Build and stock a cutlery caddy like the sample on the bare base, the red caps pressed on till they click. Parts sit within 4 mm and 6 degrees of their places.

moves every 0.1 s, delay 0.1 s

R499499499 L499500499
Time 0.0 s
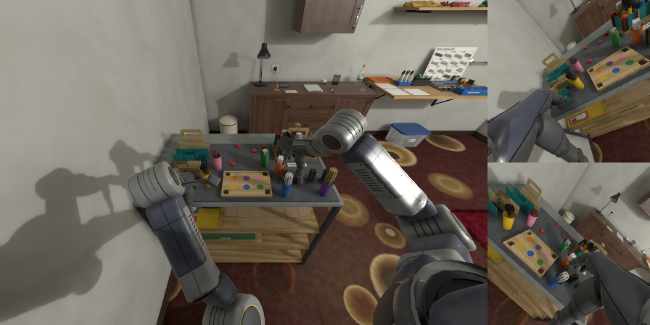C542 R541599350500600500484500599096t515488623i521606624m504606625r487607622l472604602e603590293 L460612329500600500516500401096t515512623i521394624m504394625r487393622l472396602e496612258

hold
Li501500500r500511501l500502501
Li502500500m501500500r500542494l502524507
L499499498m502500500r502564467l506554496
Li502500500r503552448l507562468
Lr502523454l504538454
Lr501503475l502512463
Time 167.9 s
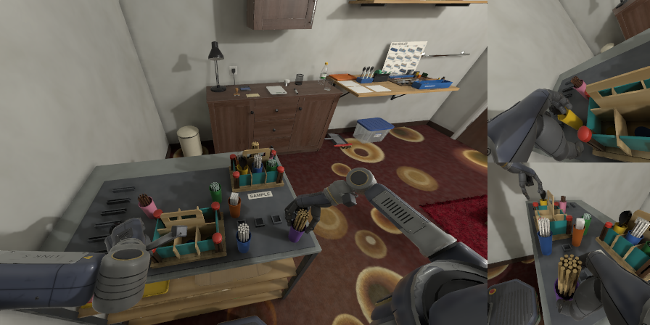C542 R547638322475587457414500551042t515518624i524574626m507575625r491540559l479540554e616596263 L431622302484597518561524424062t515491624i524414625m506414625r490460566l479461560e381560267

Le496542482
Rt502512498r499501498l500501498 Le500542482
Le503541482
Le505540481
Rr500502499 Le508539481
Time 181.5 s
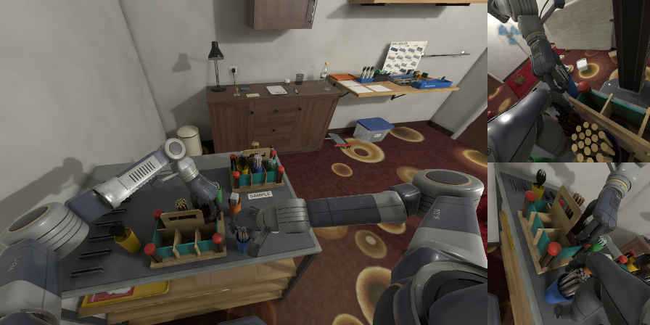C542 R501638312494600493425500566062t515508624i524585626m506585625r490540566l478539559e602572302 L468633331494599485407500536042t515482624i524426625m506426625r490458556l478458551e405584288

hold
L500501499
hold
L500500499501500501500
L500500499504500501500
L500500499505500501500
L500501498504500501500
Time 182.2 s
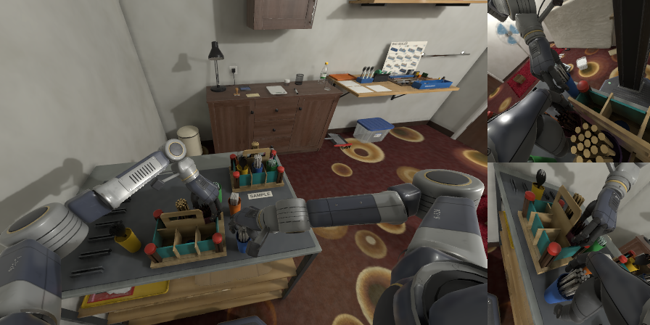C542 R501638312494600493425500566062t515508624i524585626m506585625r490540566l478539559e602572302 L469633331493599488407498536041t515482624i524426625m506426625r490458556l478458551e404584288

L500501499503500501500
hold
hold
L500499499
hold
hold
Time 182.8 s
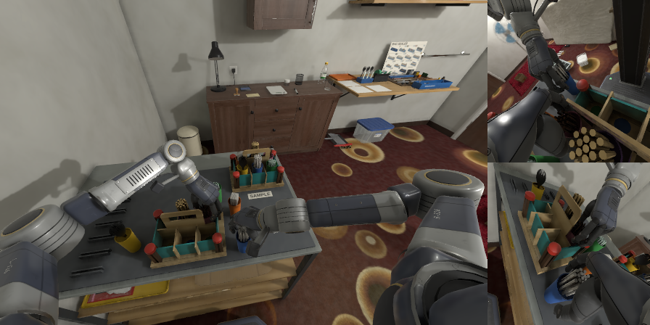C542 R501638312494600493425500566062t515508624i524585626m506585625r490540566l478539559e602572302 L469633331492599492407496536041t515482624i524426625m506426625r490458556l478458551e403584287

hold
Rt500502500i500499500m500498500 L500500499t502489499i499504500
Rt500506500i500495500m500495500 Lt501495499i500502500m500503499
Lt500501500i500499500m500499500
Rt500505500i500495500m500495500 Lt499502500i500498500m500498500
Rt500504500i500495500m500495500 Lt499503500i500497500m500497500
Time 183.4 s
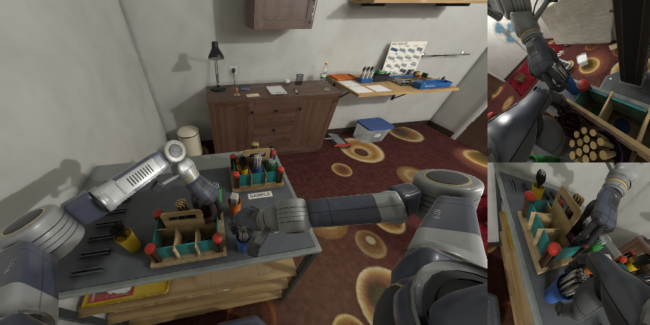C542 R501638312494600493425500566052t515513624i524581626m506581625r490540566l478539559e602572302 L469633331492599492407496536044t516484624i524425625m506425625r490458556l478458551e403584287

Rt500504500i500495500m500495500 Lt499503500i500496500m500496500
Rt500504500i500495500m500495500 Lt500506500i500494500m500493500r500502502l500501502
Rt500504500i500494500m500495500 Lt500504500i500495500r500502506l500501503
Rt500499500i500497500m500501500 Ll500501503
Rt500504499m500499499 Li500498500l501502504
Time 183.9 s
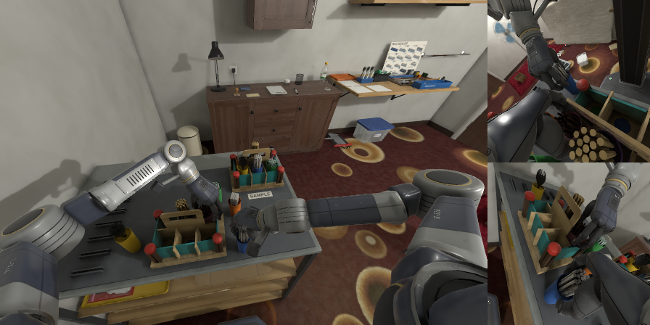C542 R501638312494600493425500566043t515516625i524574626m506575625r490540566l478539559e602572302 L469633331492599492407496536057t515489625i524418625m506417625r490460560l478459554e403584287

Rt501509499i499497499m500497499r500501498l501501498 Lr500500502
Rt501513498i499496499m500495499r500500497 Lr500500502l501501503
Ri499495499l501501497 Lr500500502
Rt501512498i499493499m500494499r500500497 Lr500500502l500500502
R500499499r500500497l500500498 Lr500500502
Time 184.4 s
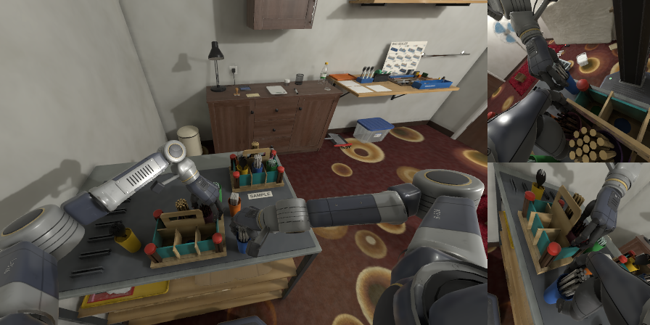C542 R501638312494600493425500566042t515518624i524575625m506575625r490540563l479540557e602572302 L469633331492599492407496536058t515490624i524417625m506417625r490460564l479461558e403584287

R500490499r500500497l500500498 L499490499r500500502l500500502
R500477499r500500497l500500498 L499477499
R499464498500501500500 L499465498
R497455496500503500500r500501497l500501498e496468505 L499456498e498478505
R493455493500508500500e488470510 L495452499500497500500e495474503
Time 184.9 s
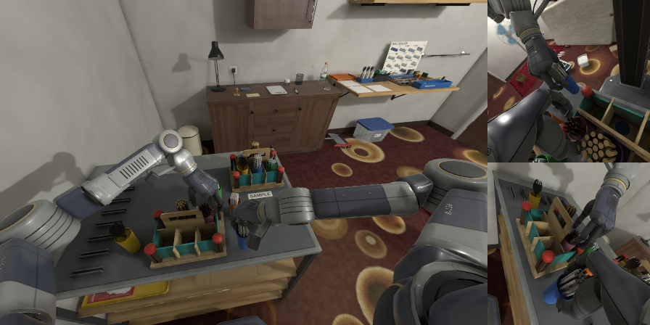C542 R501626312494600493426500567041t515518624i524574625m506574625r490540559l479540554e602566302 L468622331492599492407496536058t515490624i524417625m506417625r490460566l479461560e402580288

R489462490500514500500e478478517 L489452501499493499500e492478499
R486472488500518500500t500511499r499501499l500501498e468485523 L482460503498488498500e488483494
R485482487500519500500e462489525 L476471505498484498500
R485490488500519500500e457491524 L473481505498483498500
R485494488500518500500i500494499r500501499e453491521 L473488505498482498500
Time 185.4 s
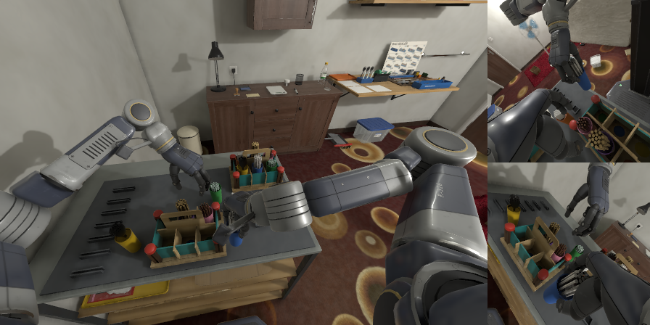C542 R495610307492600495448500585041t515517624i524574625m506574625r490542557l478542551e589554311 L460601333497599489401499516058t515490624i524417625m506417625r490460566l479461560e396570285

R486496487500518500500e450492518 L473494505497482499500
R486498487500519500500e448493515 L473497504497482499500
R486500489500519499500 L473499503498482498500
R487500490500519499500 L474500502498482498500
R487500491500519500500e454492501 L475500500498482498500
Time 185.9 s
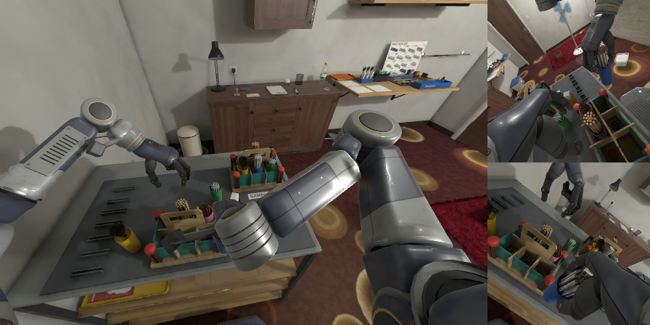C542 R487609301492600498481500598041t515517624i524574625m506574625r490542556l478542551e561550321 L445599335505599484402502482058t515490624i524417625m506417625r490460566l479461560e388570276

R487500492500519500500e458480496 L476499499498482498500
R487499494500519500500e462475492 L476499496498482498500
R486499496500518500500e466481491 L477500494498482499500
R486499498500518500500e470484490 L477500493498482499500
R487499499500519500500e472492491 L478500491498483498500
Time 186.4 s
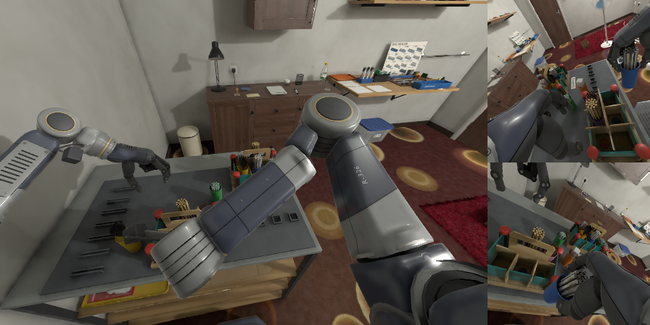C542 R479609299492600501516500599041t515517624i524574625m506574625r490542556l478542551e539542318 L432599334514598483414504449058t515490624i524417625m506417625r490460566l479461560e381572263

R487500500500519500500e474501493 L479499489498483498500
R487500502500518500500e477501493 L480499487498482498500
R487500504501518500500e479494490 L480500484498482498500
R487499505501518500500e480495490 L480500482497482498500
R487499506500518501500e482495490 L480500481497482498500
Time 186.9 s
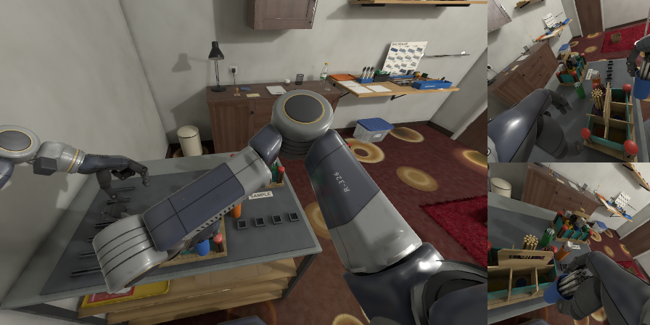C542 R471609300493600505550499587041t515517624i524574625m506574625r490542556l478542551e525538313 L420599328524596486436504423058t515490624i524417625m506417625r490460566l479461560e375575246

R487500507500518501500e482494489 L481501481498482499500
R486499508500518500500e482499490 L481504481498482499500
R486499509500519500500t502512498i499494499r500501500e482501490 L481508480498483498500
R487500510500519500500e482500489 L482516481498483498500
R487499509500518500500e482504490 L483526482498484498500
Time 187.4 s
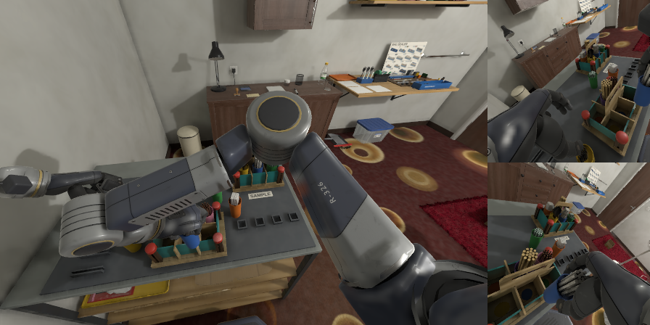C542 R463609305495600507577500563041t515518624i524574625m506574625r490543556l478542551e515537308 L409602318531595491466502406058t515490624i524417625m506417625r490460566l479461560e374577227

R487500509500518501500e482506490 L488532486498488499500
R487502509501518501500e482508490 L494533492499493500500
R489505508501515500500e483509490 L499522497
R493511505500510500500e487510493 L500508499
R497510503500505501500e491507496 L501501499
